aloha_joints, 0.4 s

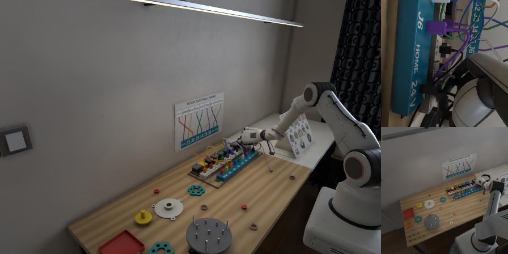R joints 46 55 86 -44 -41 -19, 708 -525 59, 46 -68 -57, 85 53 5, 1, tips 24 50 155, 26 81 158, 9 63 91, -14 61 81, -31 58 73. Torso joints 536. Base. Camera 127 871 717, 57 -75 -35, -79 -61 1
[0.798, 0.965, 1.494, -0.774, -0.718, -0.338, 0.01, 0.024, 0.050, 0.155, 0.026, 0.081, 0.158, 0.009, 0.063, 0.091, -0.014, 0.061, 0.081, -0.031, 0.058, 0.073, 0.536, 0.000, 0.000, 0.000]

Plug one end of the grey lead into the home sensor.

[0.795, 0.943, 1.495, -0.790, -0.693, -0.340, 0.03, 0.024, 0.049, 0.154, 0.025, 0.086, 0.156, 0.009, 0.061, 0.105, -0.014, 0.057, 0.092, -0.030, 0.056, 0.084, 0.536, 0.000, 0.000, 0.000]
